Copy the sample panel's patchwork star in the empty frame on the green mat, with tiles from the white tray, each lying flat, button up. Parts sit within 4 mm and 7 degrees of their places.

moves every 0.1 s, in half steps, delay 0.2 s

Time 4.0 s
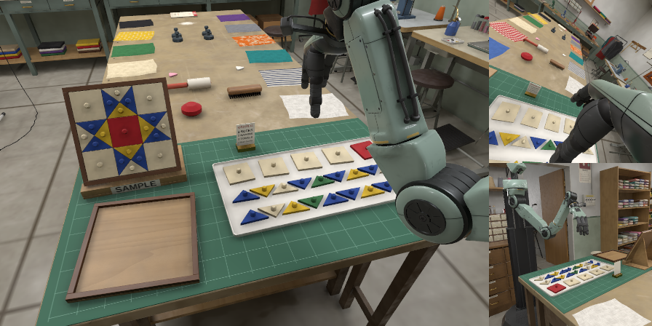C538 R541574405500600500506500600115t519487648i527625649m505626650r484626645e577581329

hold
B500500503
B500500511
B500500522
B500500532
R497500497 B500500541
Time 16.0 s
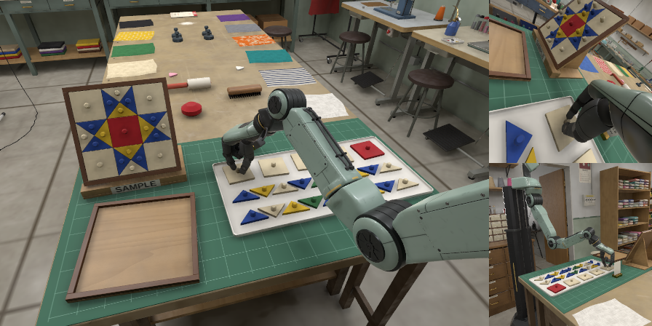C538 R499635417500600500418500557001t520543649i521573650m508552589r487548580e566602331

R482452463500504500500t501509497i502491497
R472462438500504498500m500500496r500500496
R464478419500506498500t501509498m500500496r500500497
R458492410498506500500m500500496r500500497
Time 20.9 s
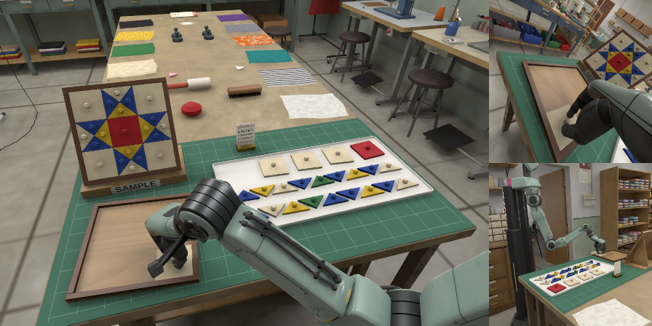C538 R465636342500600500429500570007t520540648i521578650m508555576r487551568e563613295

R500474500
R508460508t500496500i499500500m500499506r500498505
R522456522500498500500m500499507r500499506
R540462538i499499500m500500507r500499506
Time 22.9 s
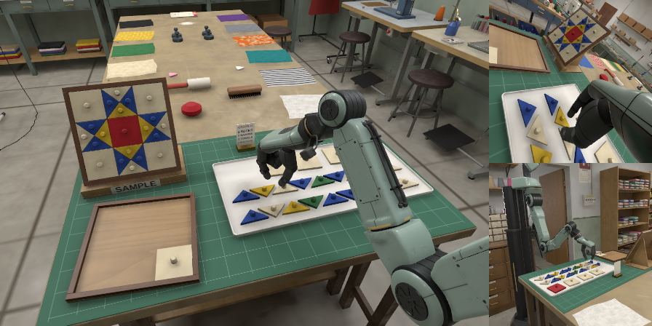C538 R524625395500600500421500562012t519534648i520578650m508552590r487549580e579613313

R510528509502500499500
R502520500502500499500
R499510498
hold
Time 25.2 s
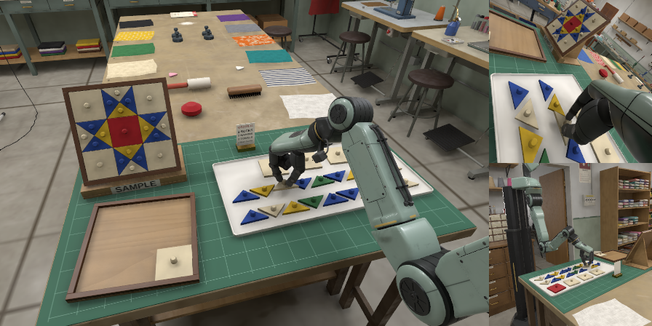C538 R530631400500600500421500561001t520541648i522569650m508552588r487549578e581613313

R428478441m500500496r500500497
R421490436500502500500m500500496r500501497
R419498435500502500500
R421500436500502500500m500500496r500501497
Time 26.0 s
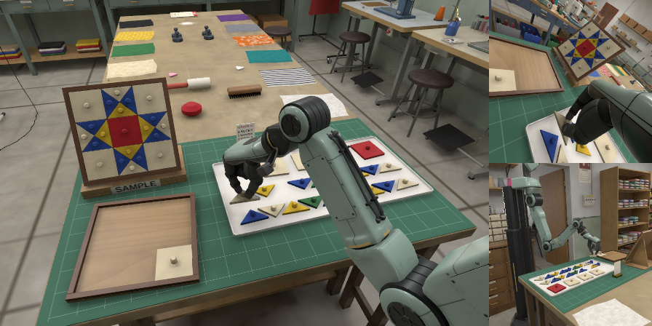C538 R500622377501600500422500563000t520541648i522569649m508552578r487550570e572613307

R419500435m500501498r500501499
R419500435500502500500
R421498436
R419498433500502502500
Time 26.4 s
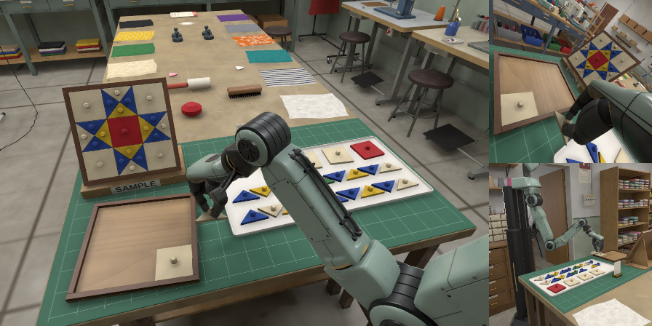C538 R481622363500600500424500564001t520541648i522569649m508553577r487551568e565612303

R419500433
R421500436500502502500
R424502441
R431508444500502500500
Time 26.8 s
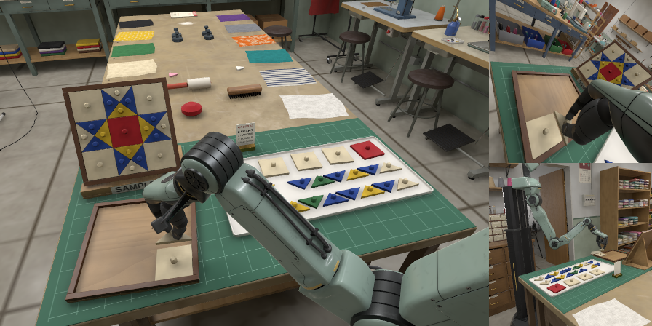C538 R463622348500600500425500566001t520542648i522569649m508554575r487552567e555610300

R447518456
R464524471
R483528486
R497526497
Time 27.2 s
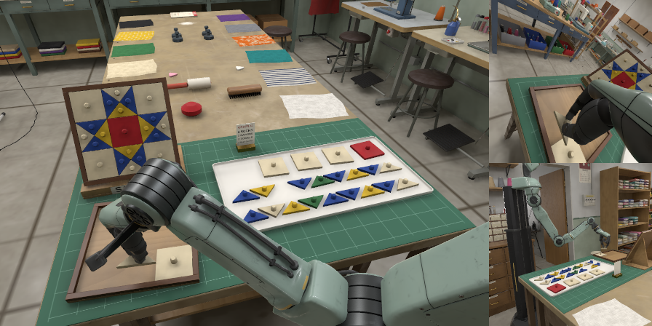C538 R448625336501600500426500567001t520542648i522569649m508554575r487552567e546606297

R502516500
hold
R500500500500500502500
hold
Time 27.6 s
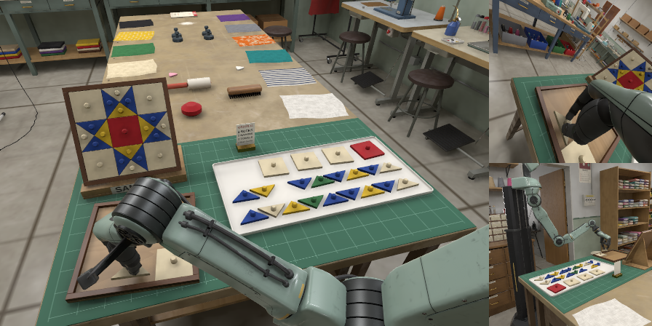C538 R445630334501600500426500567001t520542648i522569649m508554575r487552567e547607296

hold
hold
hold
R500510500500498500500
R500520500500496500500
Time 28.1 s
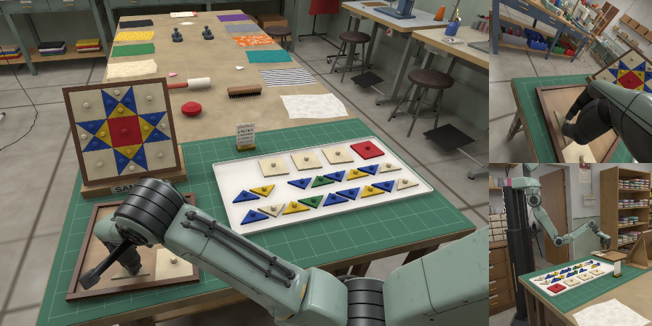C538 R445630334500600500426500567001t520542648i522569649m508554575r487552567e547607296

R501522502
R500518502
R500514498
R503508495
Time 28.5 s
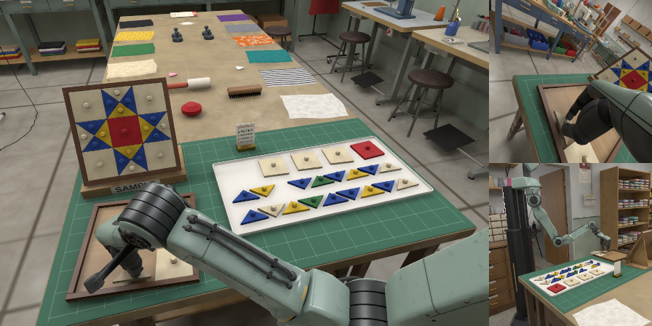C538 R445633334500600500425500566001t520542648i522569649m508554575r487552567e548607296

R505504495
R505502497
R502504499
hold
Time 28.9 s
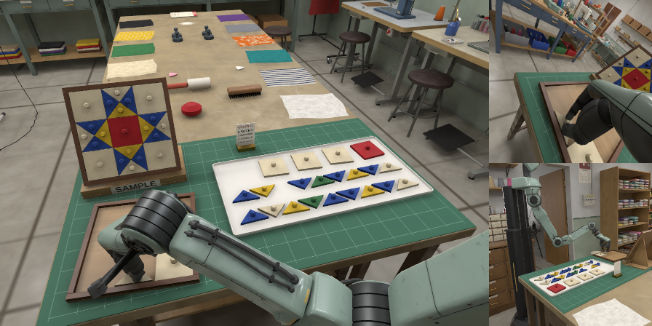C538 R446635334500600500425500566001t520542648i522569649m508554575r487552567e550608295

hold
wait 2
Rt501504499i501496499
Rt499500500i500499500
Rt500499500i500501500
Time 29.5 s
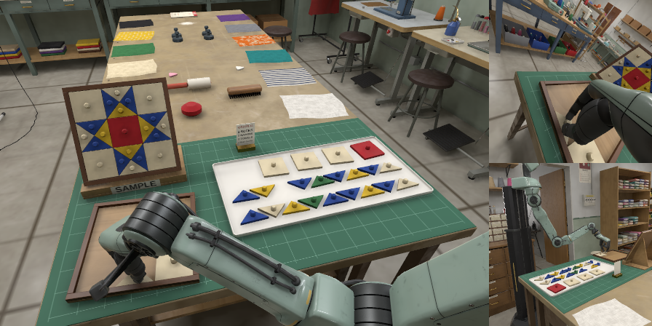C538 R446636333500600500425500566001t520542648i522569649m508554575r487552567e550608295

hold
Rt500499500i500501500
Rt500499500
Rt500495500i499504500
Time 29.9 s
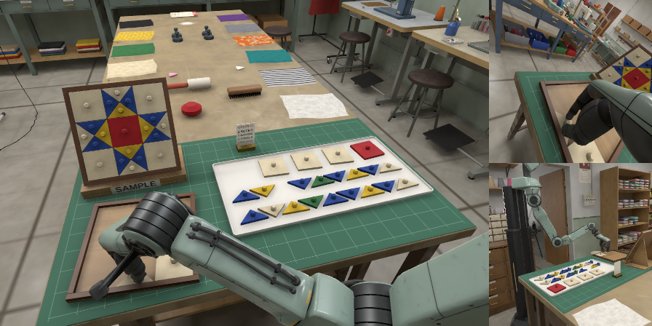C538 R446636333500600500425500566003t520540648i522571650m508554575r487552567e550608295

hold
hold
Rt500499500
R500490500t500501500
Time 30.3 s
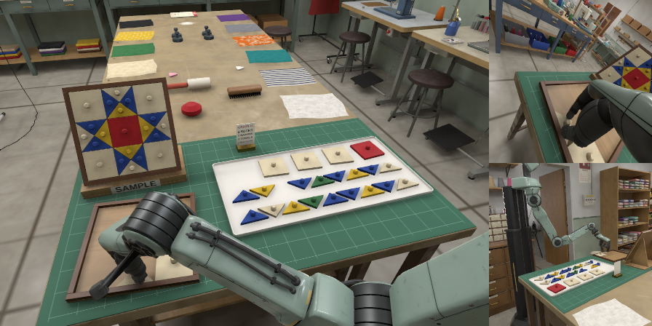C538 R446636333500600500425500566009t519536648i521574650m508554575r487552567e550608295

R500474500m500500501r500500501
R510460509500502500500t501500500i500502500m500500502r500498505
R529456524500506498500t500499500m500499508r500497508
R550462541500510498500i500502500m500497508r500497508
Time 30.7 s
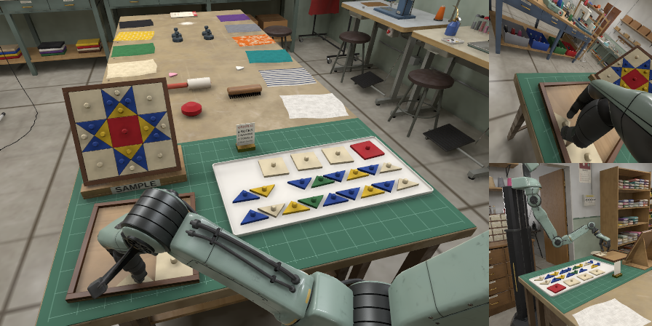C538 R446633333499600500425499566010t519536648i521575650m508554575r487552568e549608296

R569478556498514500500m500499508r500499506
R579490564498516500500t500499500m500500506r500500504
R582496569500516500500m500502504
R584500570500518498500m500500503
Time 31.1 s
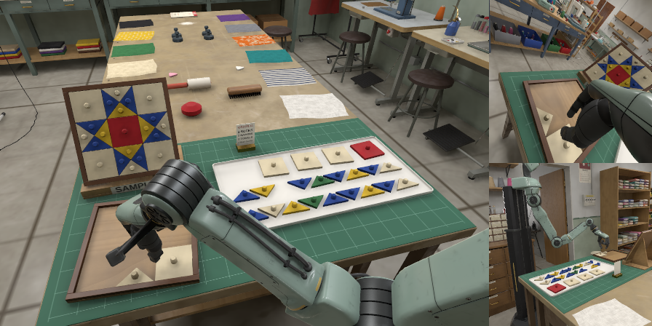C538 R457625342500600500430500571010t520535648i521578650m508551584r487548577e553609298

R585502568500518498500m500500502r500500501
R584502570500518498500
R584500570500518498500
R584500570500518498500
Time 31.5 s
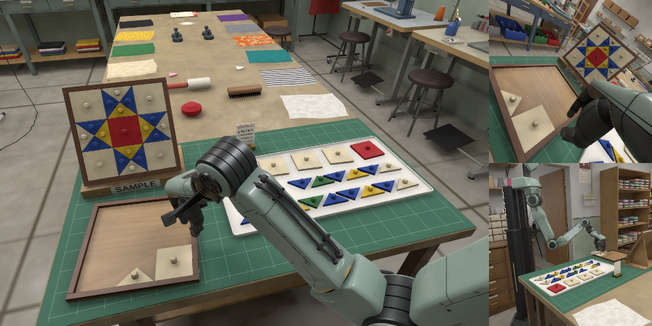C538 R475625357499600500440500580011t520534648i521578650m508552589r487549579e562612300

R584502570500518498500
R583500567502518499500
R583500567502518499500
R584500570500518498500
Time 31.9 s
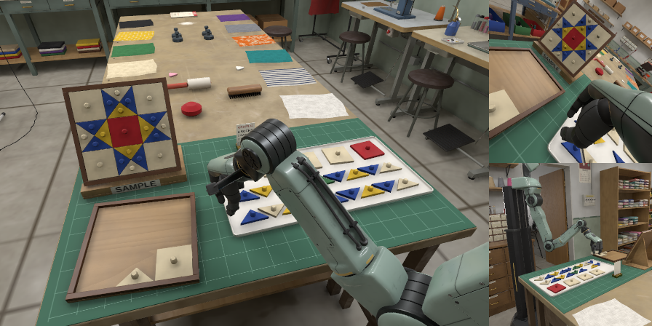C538 R494625372499600499451500587011t520534648i521578650m508552589r487549580e569614302

R584500570500518498500
R582500569502518499500
R582500569502518499500
R584500570500518498500
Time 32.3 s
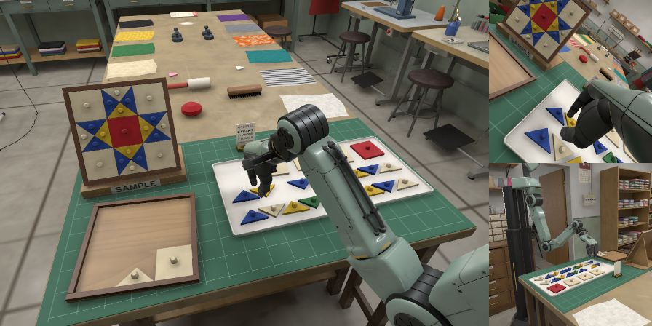C538 R513625387499600499464500593011t520534648i521578650m508552589r487549580e574614305

R582500569500518498500
R582500569500516498500
R583500567502516499500
R585498568502518500500
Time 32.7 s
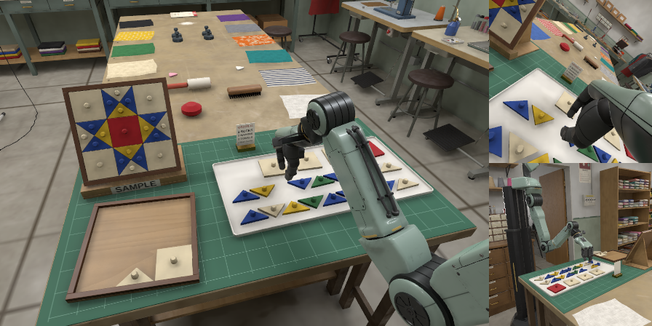C538 R532625403500600499477501597011t520534648i521578650m508552589r487549580e577613310

R585500568500518500500
R582500569500518498500
R582500569502518499500
R581502567502518499500
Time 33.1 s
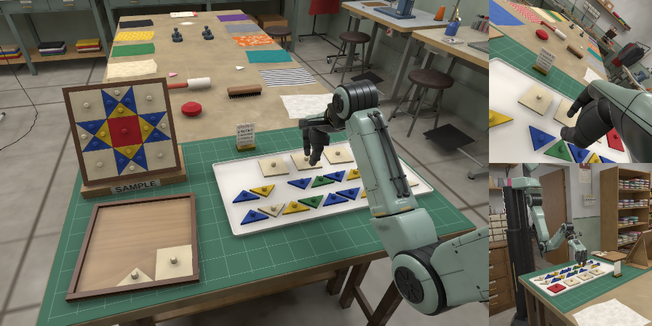C538 R551625418499600499489501599011t520534648i521578650m508552589r487549580e581611318

R575504563502516499500
R564512552502514499500
R548522540500512498500
R529528525
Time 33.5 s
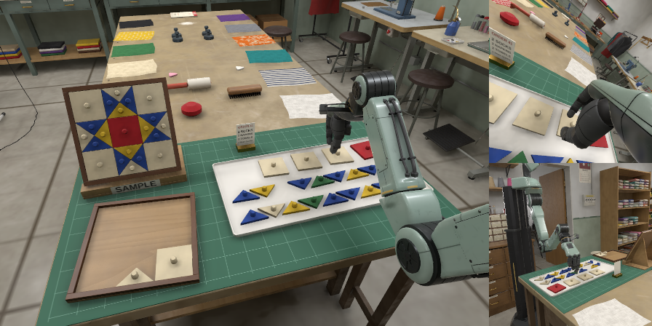C538 R570625433499600499503501600011t520534648i521578650m508552589r487549580e585608327

R510530511502502499500
R500524500
hold
hold
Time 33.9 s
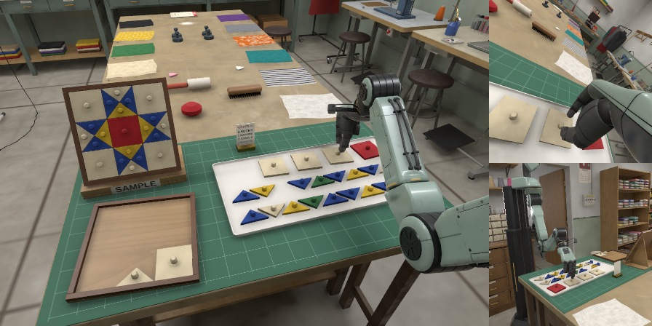C538 R577631439500600499508501600011t520534648i521578650m508552589r487549580e587607330

hold
hold
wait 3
R498512501t500502500i500498500
R498520501t500503500i500496500
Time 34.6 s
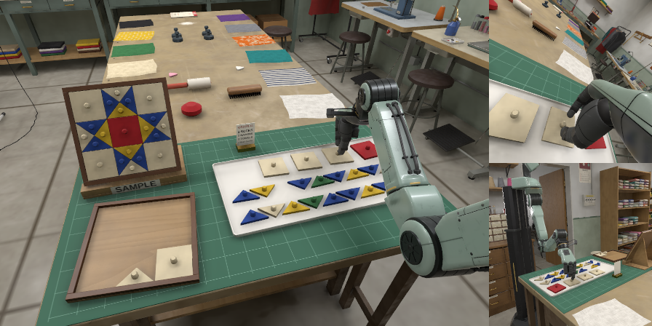C538 R577632439500600500508500600011t520534648i521578650m508552589r487549580e587607329

R500518500t500503500
R500512500t500503500i500496500
R500508500i500496500
Rt500503500
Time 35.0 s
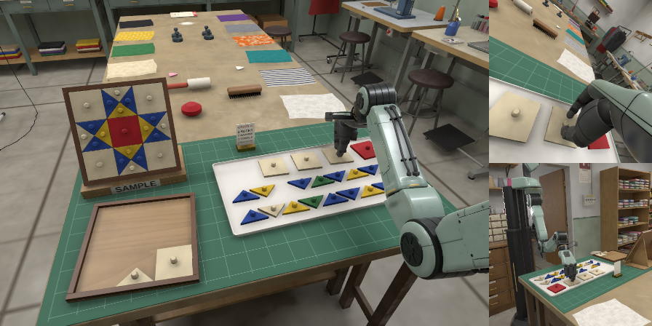C538 R577636439500600500508500600007t520537648i521575650m508552589r487549580e587608328

Ri501496500
Rt500503500i501496500
Rt500498500i501496500
Rt500501500i500498499
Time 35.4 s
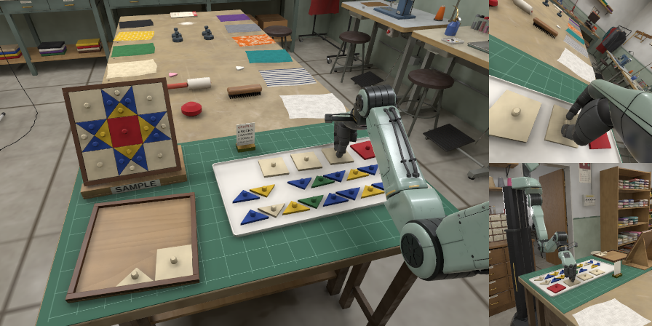C538 R577636439500600500508500600003t520539648i521571650m508552589r487549580e587608328

R500500498t500505499i500495498m500500498r500500498
R500488498t501510497i501493497m500500496r500500496
R498472500t500510497i501492497
R493456496i502491497m500500496r500500496
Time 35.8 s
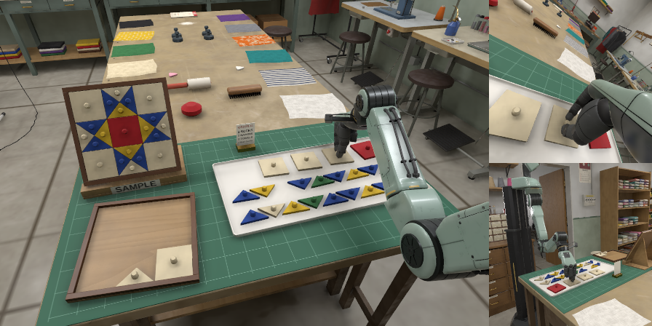C538 R577636439500600500508500600002t520540648i522569650m508552588r487549579e587608327

R484446490500496500500t501509498m500500496r500500497
R463450475500488500500m500500496r500500497
R438464458500482500500m500500496r500501497
R420480446498476500500
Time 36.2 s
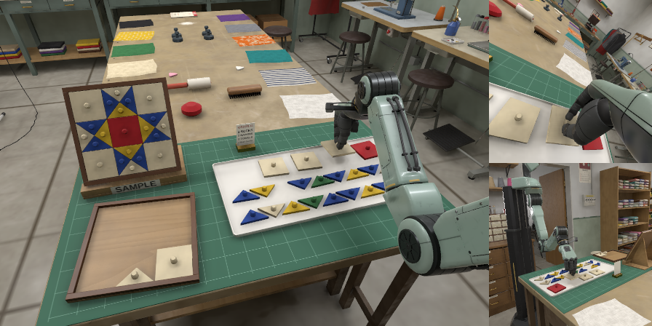C538 R574626437500600501506499600000t519541648i522569650m508552583r487549574e586607329

R413492442498474501500m500500496r500501497
R414500440498474501500
R412500440498474500500m500501497r500501497
R412500440500474500500
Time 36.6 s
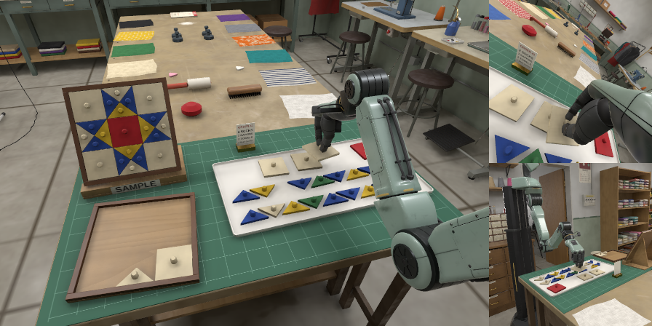C538 R556622425500600500488500599000t519541648i522569650m508552578r487550570e582609324

R412500440500474502500
R412502440498474501500
R412500440498474501500
R414500440498474501500
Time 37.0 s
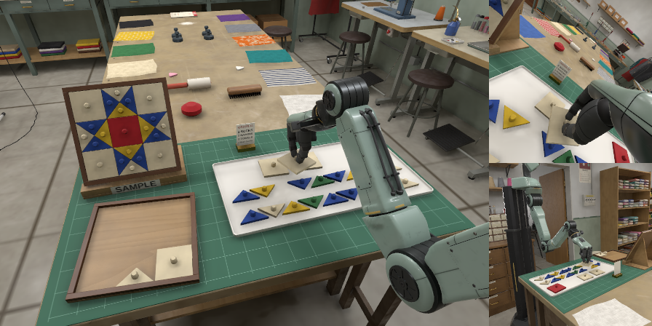C538 R537622412501600501468499595001t519541648i522569650m508553576r487551568e578611318

R412502440500474502500
R412500440500472502500t503509498m500501499r500501499
R414500440498474501500
R413500442498474501500
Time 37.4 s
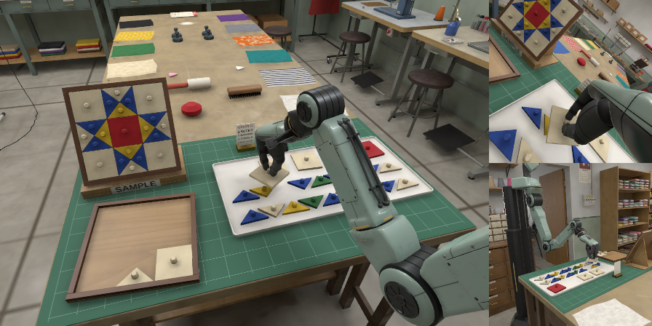C538 R517623398500600501450500587001t519541648i522569650m508553576r487551568e574612313

R411500442500474502500
R412500440500474502500
R414500440500474502500
R413498442500474502500
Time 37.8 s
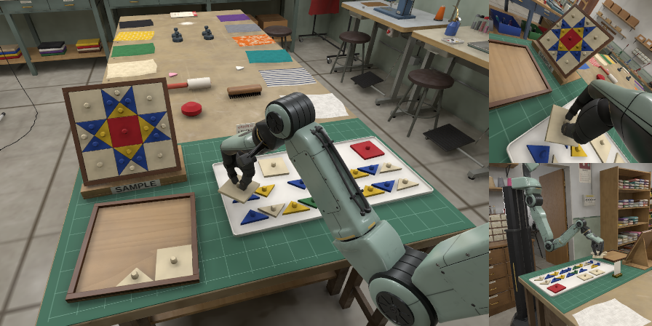C538 R497622385500600500434500575001t520541649i522569650m508554575r487552567e569611311

R413498442500474500500i501492497
R414500440500474500500
R412500440498474501500
R414500440498474501500
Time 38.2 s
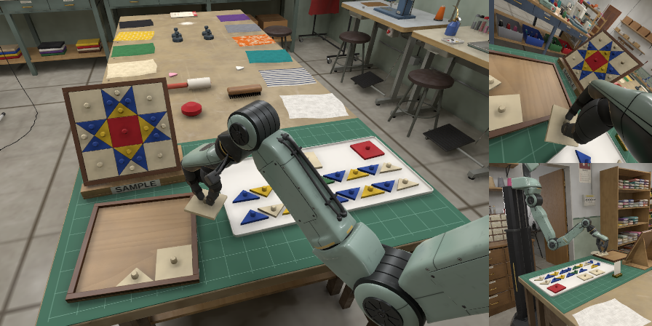C538 R477622372501600501420500560001t520541649i522569650m508554575r487552567e561610310

R413498442500474502500
R413498442500474502500
R412498440500474502500
R412498440500474502500
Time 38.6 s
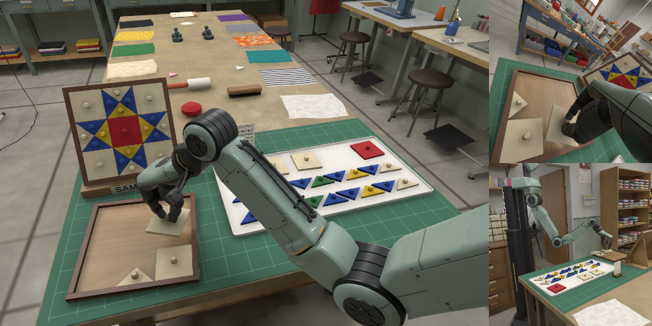C538 R458622359501600500409501542001t520541648i522569650m508554575r487552567e552606310

R415500443500474502500
R419502445499476504500
R426506449499478504500
R441516461500484502500
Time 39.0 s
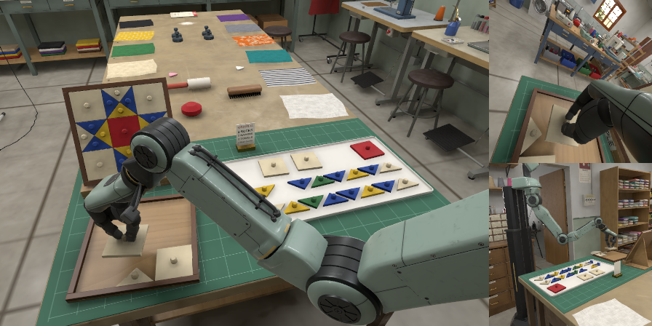C538 R438623346501600500403501523001t521541648i522569650m508554575r487552567e540600309

R459524474500488502500
R479528487
R494526499
R501516502
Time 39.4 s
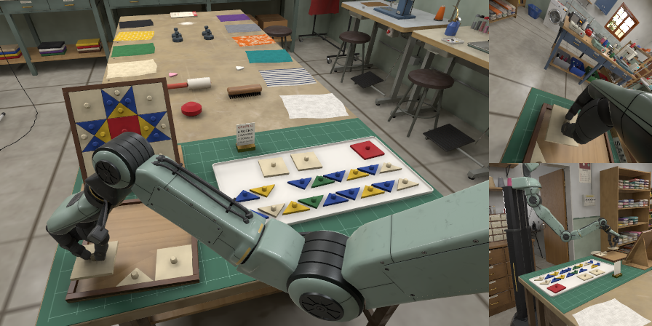C538 R426627337501600500401501512001t521541648i522569650m508554575r487552567e532596308

hold
hold
hold
hold
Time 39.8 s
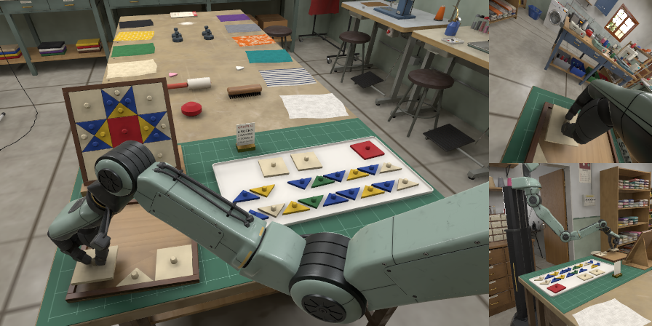C538 R426630338500600500401500512001t521541648i522569650m508554575r486552567e533596308

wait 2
R502510500500502500500
R501522502500504500500
R501524502
R500518500
R499512496
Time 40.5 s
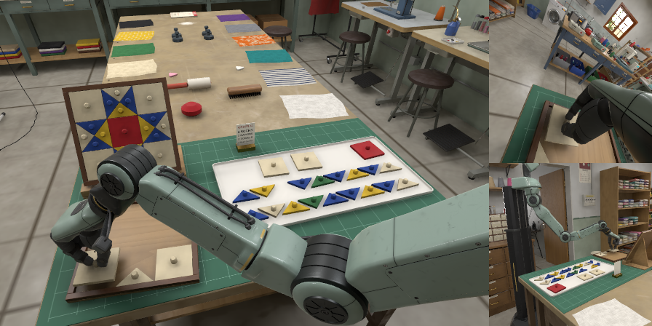C538 R426632338500600500401500513001t521541648i522569650m508554575r486552567e534597307

R498508491
R498504491
R498502491
R499502496
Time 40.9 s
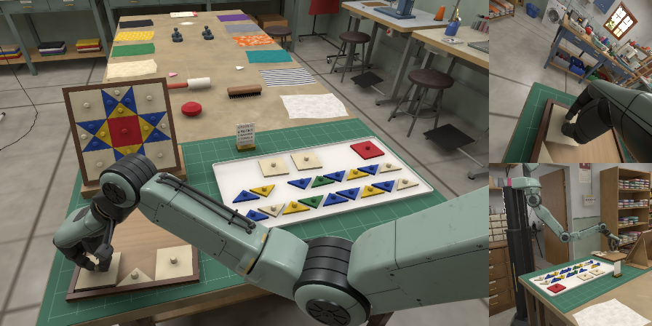C538 R426635337500600500401500514001t521541648i522569650m508554575r487552567e534598307

R500504500
hold
hold
Rt502509497i500492498
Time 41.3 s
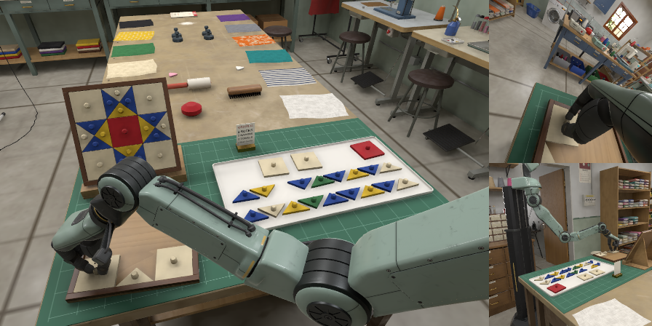C538 R426636336500600500401500514001t520541648i522569650m508554575r487552567e535598306

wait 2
Rt501505499i501496499
Rt500500501i501500500
Rt500499500i500501500
hold
Rt500499499i499501499
Ri500501500
Rt500495500i499506500m500500501r500500501
Ri499508500m500500502r500498506
Ri499509500m500498508r500497508
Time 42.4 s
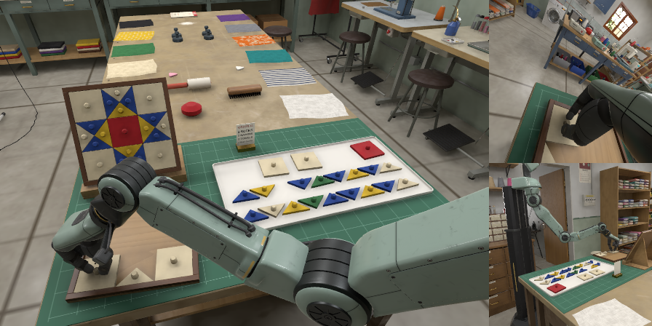C538 R426636336500600500401500514005t520539648i522571650m508554575r486552567e535598306

Ri499507500m500498510r500497508
R500490500m500499505r500499506
R500472500i499503500m499500507r500500505
R511460505500504500500t500504499i500496499m500500504r500500502
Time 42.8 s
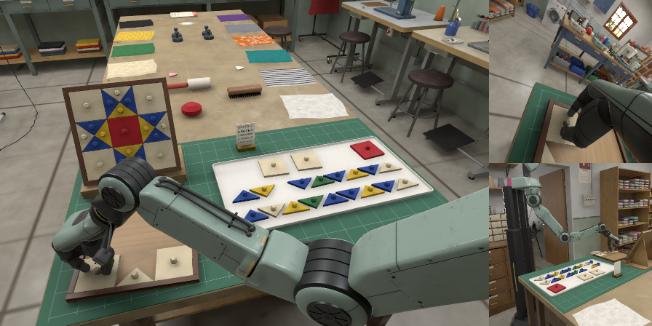C538 R426636336500600500401500514013t520535648i520581650m508552584r487548576e535598306

R532454514500512500500t500508498i501491498m500500499r500501497
R557462526500520500500t499499501i500499501m500501502r500500501
R579476538500526500500i500500501r500500502
R590490544500530498500t500498501i500502501m500500503r500500502
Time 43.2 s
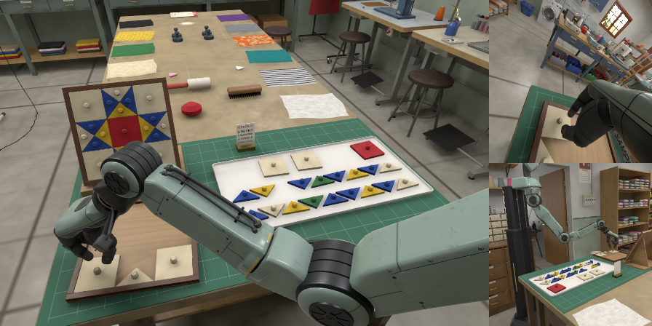C538 R431627338499600500402499520005t520540647i521577648m508552586r487549577e536598306

R596498546499534498500t500498500i500499500
R598500546499534498500
R598502546500534498500
R597502548500534498500
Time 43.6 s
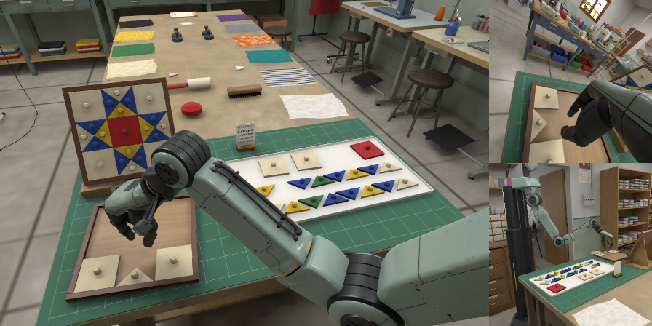C538 R451625348499600500410499543011t519536649i521579650m508552589r487549579e548606305

R597502548501534496500
R597502548501534496500
R598502546500536498500
R598500546500536498500
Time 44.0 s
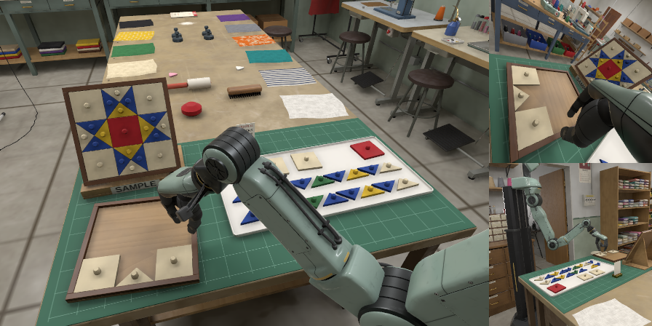C538 R473625358499600500423499564012t519534649i521579650m508552589r487549579e560611303

R598500546499534498500
R597502548500534498500
R599502549500534498500
R594502545500534498500
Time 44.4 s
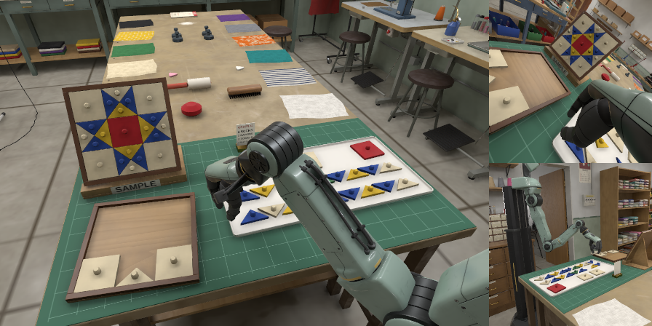C538 R494625368499600500443500582012t519534649i521579650m508552589r487549579e571614300

R591506542501532496500
R577514537501526496500
R557524528500520498500
R535530517500514498500
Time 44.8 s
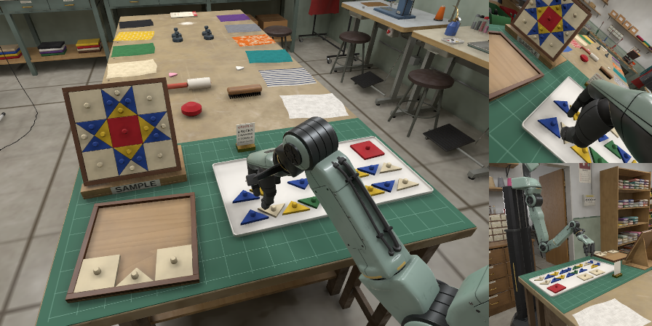C538 R515626377499600500465500594012t519534649i521579650m508552589r487549579e578616298

R515530508
R504524501
hold
hold
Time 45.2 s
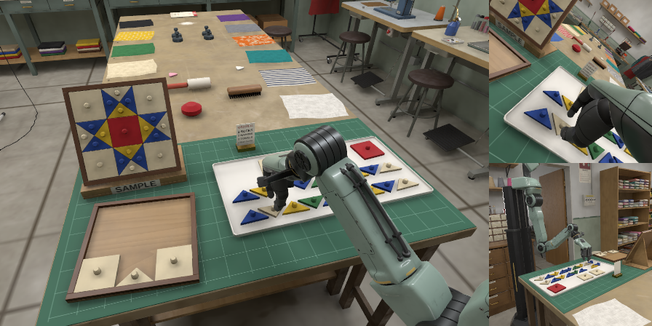C538 R521632380500600500473500596012t519534649i521579650m508552589r487549579e582617295

hold
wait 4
R500512502t500504500i500497500
R500522502t500505500i500496500
R500520500t500505500i500496500
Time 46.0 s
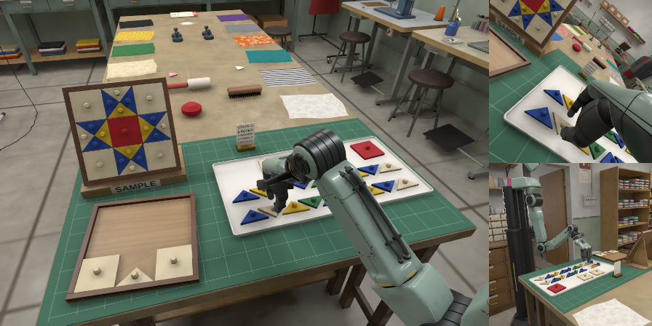C538 R521632380500600500473500596012t519534649i521579650m508552589r487549579e582617294

R500512500t500504500i500496500
R500506500t500504500i500496500
Rt500504500i500495500
Rt500505500i500495500
